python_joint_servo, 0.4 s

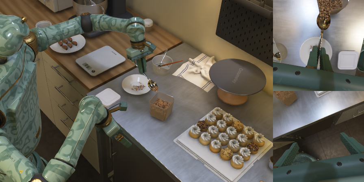R joints 89 41 -63 114 -139 105 0, 526 -124 164, 40 29 -87, 58 -81 0, 110. L joints 95 48 -70 85 -130 113 -54, 584 283 140, 18 -16 -97, -79 -61 -4, 8. Torso joints 293. Camera 639 -1011 1195, -5 74 -68, 100 8 2
right.servo_j([1.555, 0.721, -1.107, 1.989, -2.421, 1.827, -0.003])
right.gripper.move(0.110)
left.servo_j([1.653, 0.841, -1.224, 1.492, -2.273, 1.977, -0.936])
left.gripper.move(0.008)
torso.move(0.293)

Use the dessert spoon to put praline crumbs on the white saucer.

right.servo_j([1.555, 0.721, -1.107, 1.990, -2.420, 1.827, -0.002])
left.servo_j([1.736, 0.655, -1.330, 1.409, -2.405, 1.998, -0.863])
left.gripper.move(0.000)
